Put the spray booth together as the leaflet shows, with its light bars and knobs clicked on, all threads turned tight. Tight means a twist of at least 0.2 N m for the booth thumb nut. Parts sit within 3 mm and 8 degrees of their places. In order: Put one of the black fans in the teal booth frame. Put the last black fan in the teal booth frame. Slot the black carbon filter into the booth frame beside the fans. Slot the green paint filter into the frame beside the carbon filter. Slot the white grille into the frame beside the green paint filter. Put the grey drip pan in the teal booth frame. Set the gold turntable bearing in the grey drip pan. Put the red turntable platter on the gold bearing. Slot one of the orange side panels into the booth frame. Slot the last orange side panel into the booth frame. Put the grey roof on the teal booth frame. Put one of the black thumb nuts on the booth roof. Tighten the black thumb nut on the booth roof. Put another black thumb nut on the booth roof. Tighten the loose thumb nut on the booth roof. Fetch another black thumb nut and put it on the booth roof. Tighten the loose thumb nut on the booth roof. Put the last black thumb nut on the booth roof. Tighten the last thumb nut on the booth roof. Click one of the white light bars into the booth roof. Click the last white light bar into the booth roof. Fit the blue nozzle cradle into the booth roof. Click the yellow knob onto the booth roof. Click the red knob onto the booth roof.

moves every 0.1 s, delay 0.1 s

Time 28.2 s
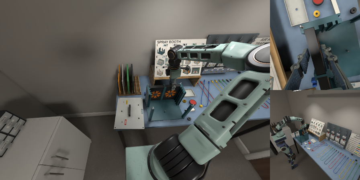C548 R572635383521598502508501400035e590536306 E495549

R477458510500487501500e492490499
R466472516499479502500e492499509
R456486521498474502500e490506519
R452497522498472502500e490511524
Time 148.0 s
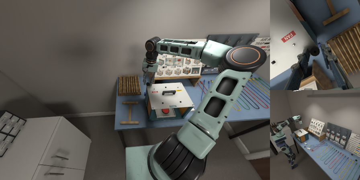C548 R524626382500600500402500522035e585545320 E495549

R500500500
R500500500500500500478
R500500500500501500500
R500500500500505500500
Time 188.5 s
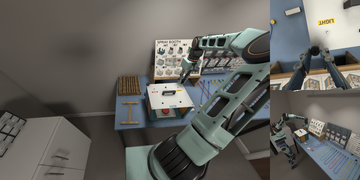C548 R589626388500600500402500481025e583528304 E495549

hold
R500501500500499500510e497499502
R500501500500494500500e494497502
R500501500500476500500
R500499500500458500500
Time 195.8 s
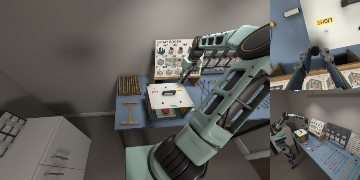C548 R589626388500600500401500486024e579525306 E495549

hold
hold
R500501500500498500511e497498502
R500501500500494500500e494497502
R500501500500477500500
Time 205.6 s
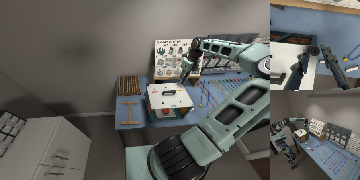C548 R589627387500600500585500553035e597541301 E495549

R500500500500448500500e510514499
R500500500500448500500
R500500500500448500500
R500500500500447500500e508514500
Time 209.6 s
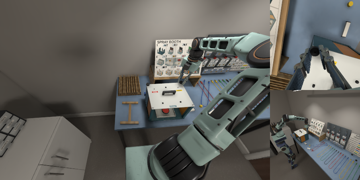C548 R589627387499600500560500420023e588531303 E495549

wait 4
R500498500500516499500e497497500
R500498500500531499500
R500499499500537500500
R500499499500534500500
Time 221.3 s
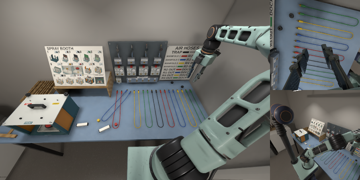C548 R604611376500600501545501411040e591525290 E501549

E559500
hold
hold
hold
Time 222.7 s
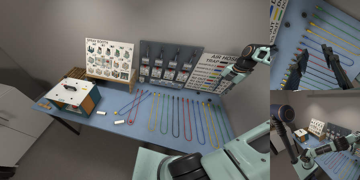C548 R640625361505600503549500413040e608536277 E515549

R510536536504479496500
R510536537504478496500
R510536537505478496500
R509536536505479496500
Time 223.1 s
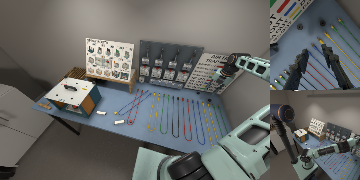C548 R644641376508599510575500434040e612551288 E515549

R509534534505480497500
R508532533505481497500e501540518
R508529530505482498500
R507525526504485498500
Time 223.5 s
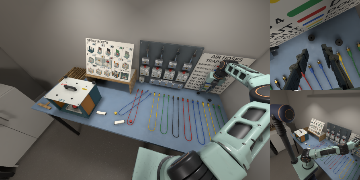C548 R648656391508598518591500459040e613568298 E515549

R505514516503491498500
hold
R501499500
hold
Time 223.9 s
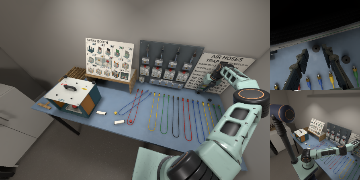C548 R649663398506597523596500474040e611577303 E515549

hold
hold
R501511500
R501522501
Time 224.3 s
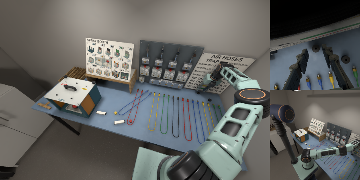C548 R649662399507597523596500473040e611577303 E515549

R500525501
R500520501
R500511500
R500504500
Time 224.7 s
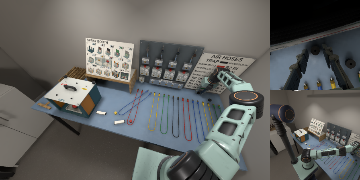C548 R650672399507597523596500473040e610583305 E515549

hold
hold
R500500500500500500460
hold
hold
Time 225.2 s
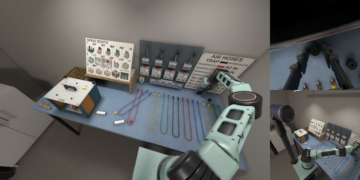C548 R650673399507597523596500473038e610583305 E515549

hold
hold
hold
R498498498
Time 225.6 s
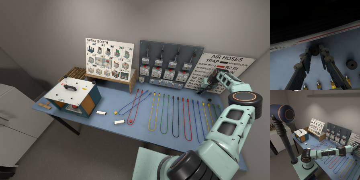C548 R650673399507597523596500473024e610583305 E515549

R485491490500498500500
R472484480500496500500
R460481478500493501500e513462470
R451483484500490501500e507469477
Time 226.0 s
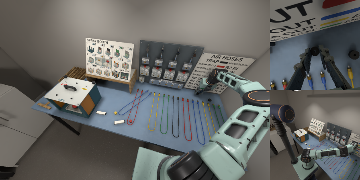C548 R641668393507597524597499477024e614574298 E515549

R446486491499487501500
R445487495499486501500
R446487498499485501500
R445488498499485501500e495486499
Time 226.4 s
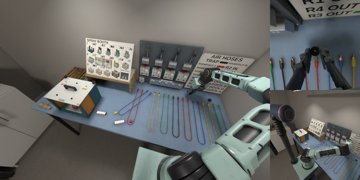C548 R618662389502597525600499496024e615561291 E515549

R445488498500486501500
R446488497500486501500
R446488497500485501500e492489504
R445488498499485501500e492492506
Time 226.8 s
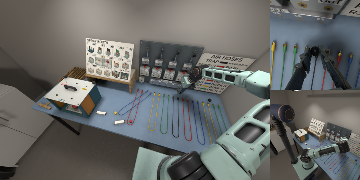C548 R594657388496597524598499518024e611554292 E515549

R446488497499485501500e491492508
R446488497500485501500e490492509
R446488497500486501500e489493510
R446488497500486500500e487494512
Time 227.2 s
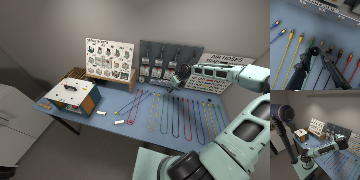C548 R570652386491597523592500540024e607549295 E515549

R446488497500486500500e486496514
R446488497499485500500
R447488498500485501500
R447489497500486501500
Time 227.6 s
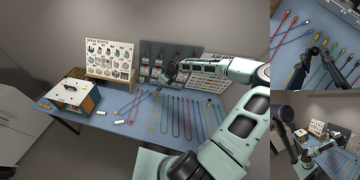C548 R546646385486597520581499559024e601546301 E515549

R446488496500486501500e483500518
R446488495500485500500e482502519
R446488494500485500500e480501518
R446488491500485501500e479501517
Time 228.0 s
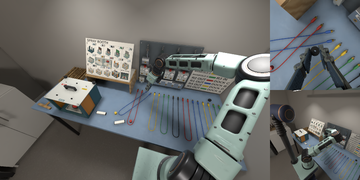C548 R523641383482597516566499575024e593546308 E515549

R447488489500485501500e479500516
R448488487500485501500e477500516
R449487485500485500500e477500515
R450487483500485500500e476501514
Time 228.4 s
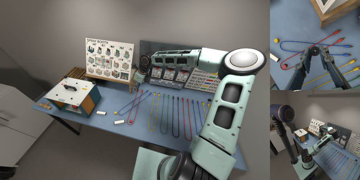C548 R499636377479597511547500588024e583546316 E515549

R451487481500485500500e475500513
R450487479500484501500e473500513
R451487479500484501500e472501513
R451488479500485501500e470502512
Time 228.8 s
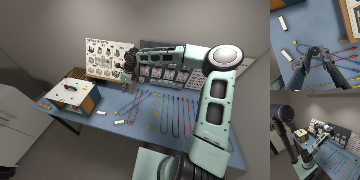C548 R477630369477597506525500597024e571545322 E515549

R451488478500485500500e467503512
R451487478500484500500
R451487479500484501500
R451487479500485501500
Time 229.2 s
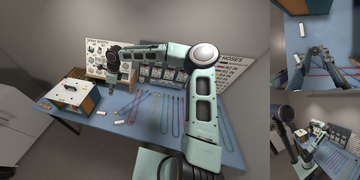C548 R456625359476597500501500600024e557546327 E515549

R450487479500485500500e458506507
R450487479500484500500e455508505
R451488479500484501500e455508502
R450488478501485501500e453507499
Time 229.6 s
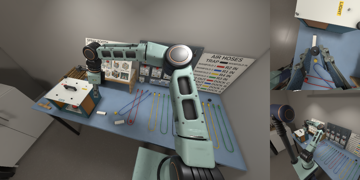C548 R434619350477597494477501597024e538549330 E515549

R450487478501485501500e450507496
R451488479500485501500e449507492
R460498483500487501500e458509492
R473511489501491501500e472511496
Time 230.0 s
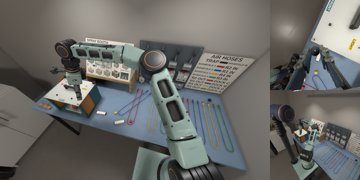C548 R413614340478597488455501589024e516552328 E515549

R487513495501496501500e487509500
hold
R500500499
hold
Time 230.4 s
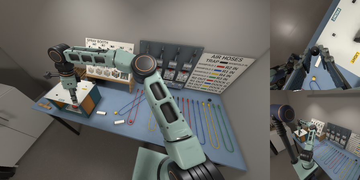C548 R408618338479597488450500587024e508556327 E515549

R500500500
hold
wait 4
R500500501
hold
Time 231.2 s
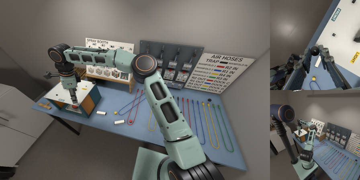C548 R408618338478597488450500587024e509555327 E515549

hold
R500507499
R499514499
R499513500
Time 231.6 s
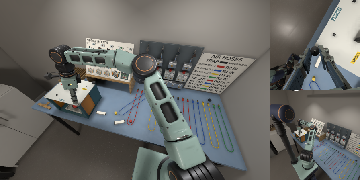C548 R408620338479597488450500587024e508556327 E515549

R500509500
R501507500
R500507500
R500506500
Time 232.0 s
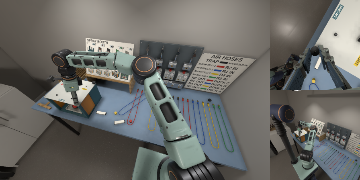C548 R407624338478597488450499587024e509557328 E515549

R500506500
R500503500500500499500
hold
hold
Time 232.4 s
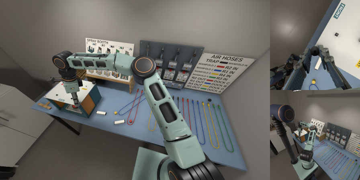C548 R407625338479597488450500587024e508558328 E515549

R501500501500500500513
hold
hold
hold
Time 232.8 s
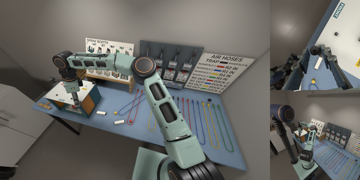C548 R408625338479597488450500587037e508558328 E515549

R499500499500500499500
R498500499503500494500
R497501498506500489500
R496501497508500486500
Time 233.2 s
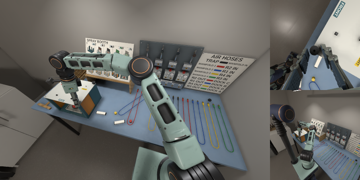C549 R407625338485598491450500587037e505558326 E515549

R497501498508496487500
R498500499506478493500e479504489
R500500499503458497500
R501500501501449500500
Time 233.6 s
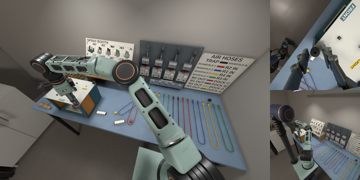C548 R406626337500600500432500573037e493557319 E515549

R500500500500448500500e501508504
R500500500500448500500
R499500500500448500500
R500500500500448500500
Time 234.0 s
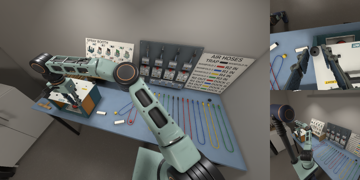C548 R406626337500600500400500502037e493560320 E515549

R500500499500448500500e500507503
R500500500499448500500
R500500500499451500500
R500500500500470500500
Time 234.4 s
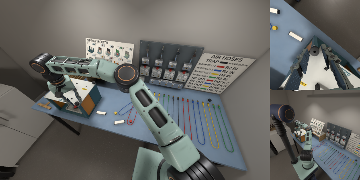C548 R406626337500600500428500431037e492563321 E515549

hold
R500500500500498500500
hold
hold
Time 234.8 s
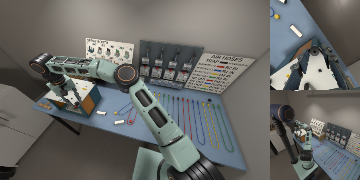C548 R406626337500600500441500419037e492563321 E515549

R500500500500502500476
R500500500500506500500
R500500500500523500500e501500500
R499500499500542500500
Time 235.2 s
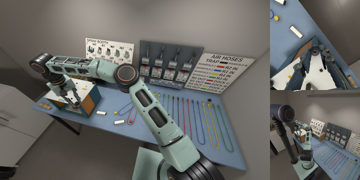C548 R406626337500600500435500424025e492563321 E515549

R499500499501551500500
R499500499501553500500e501497499
R499500499500554500500
R499500499500554500500
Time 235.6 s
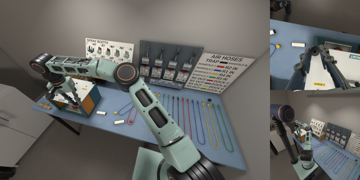C548 R406626337500600500400500491024e493561321 E515549

R499500499500554500500
R499500499500553500500e499496498
R499500499500553500500
R499500499500554500500
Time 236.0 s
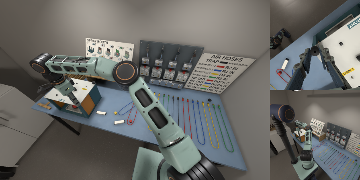C548 R406626337500600500426500567024e493559319 E515549

R499501499500554500500e498495497
R499501499500554500500
R499501499500554500500
R499501499500553500500e498495497
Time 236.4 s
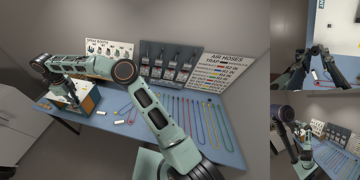C548 R406626337500600500499500600024e492556318 E515549

R499501500500553500500
R499501500500554500500
R499501500500554499500e498496496
R499501500500554499500
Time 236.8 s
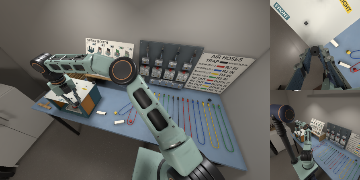C548 R406626337500600500572500569024e492552316 E515549

R499501500501554500500
R499501500501554500500e498493495
R499501500501554499500
R499501500500553499500
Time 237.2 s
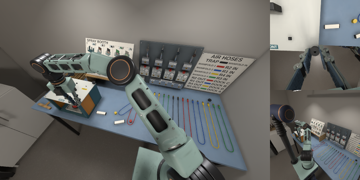C548 R406626337500600500600500495024e491550314 E515549

R499501500500554499500e497495494
R499501500500554499500
R499501500500554499500
R499501500501554499500e497495494
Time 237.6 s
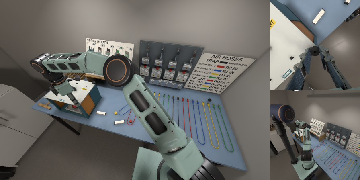C548 R406626337500600500564500423024e490547312 E515549

R499501500501554499500
R500501500500550500500
R500501500500531500500
R500501500500511500500
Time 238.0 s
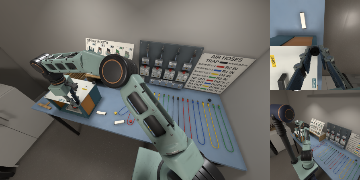C548 R406626337500600500495500400024e489545309 E515549

R500501499500502500500
hold
hold
R500501500500499500510
R500501500500495500500
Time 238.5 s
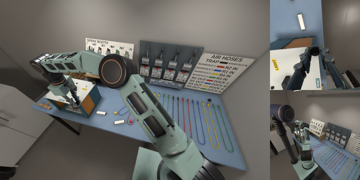C548 R406626337500600500490500400024e489544308 E515549

R500501500500477500500
R500500500500458500500e503507507
R500499500500448500500
R500499501500447500500
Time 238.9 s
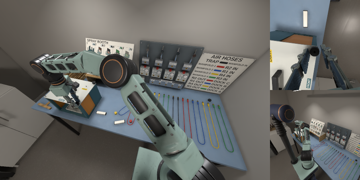C548 R406626337500600500524500403034e489545310 E515549

R500500500499447500500
R500500500499446500500e503509508
R500500501500446500500
R500500500500446500500
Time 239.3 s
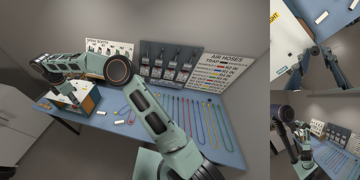C548 R406626337500600500587500451034e490548313 E515549

R500500500500446500500
R500500500499446500500e503508506
R500500500499446500500
R500500500500447500500e502508506
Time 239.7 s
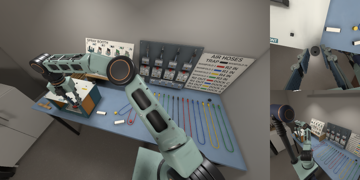C548 R406626337500600500595500531034e491551315 E515549

R500500500500447500500
R500500500500447500500
R500500500500446500500e502507504
R500500499500446500500
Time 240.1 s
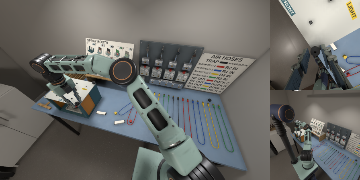C548 R406626337500600500543500590034e492554317 E515549

R500500500500447500500
R500500501500447500500e501507504
R500500500499446500500
R500501500499446500500
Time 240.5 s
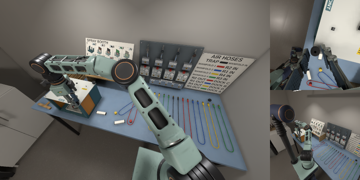C548 R406626337500600500463500593034e493557319 E515549

R500500500500446500500e500507503
R500500500500447500500
R500500500500446500500
R500500500500446500500e501505502
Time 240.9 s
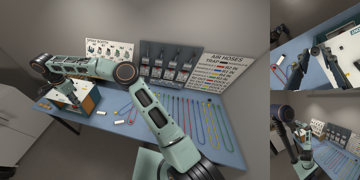C548 R406626337500600500407500537034e492560320 E515549

R500500500500447500500
R500500500500447500500e501505502
R500500499500446501500
R500500500500450500500e501506502
